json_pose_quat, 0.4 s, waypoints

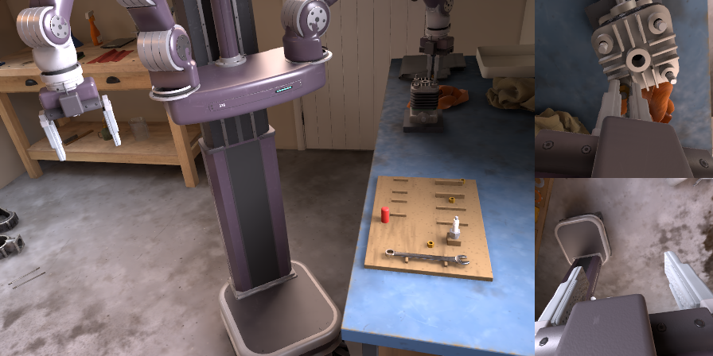R 301 -405 366, 0 0 -100, 0 -100 0, 94. L 0 677 173, 0 0 -100, -94 -35 0, 12. Base. Camera 1156 -324 706, -82 26 -51, 37 92 -13
{"right": {"position": [0.301, -0.405, 0.366], "rotation": [0.000, -1.000, 0.000, 0.001], "gripper": 0.094}, "left": {"position": [0.000, 0.677, 0.173], "rotation": [0.002, 0.821, -0.571, 0.000], "gripper": 0.012}, "base": [0.000, 0.000, 0.000]}

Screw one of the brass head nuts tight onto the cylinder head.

{"right": {"position": [0.300, -0.405, 0.366]}, "left": {"position": [-0.001, 0.677, 0.172], "rotation": [0.002, 0.973, -0.232, 0.001], "gripper": 0.022}}
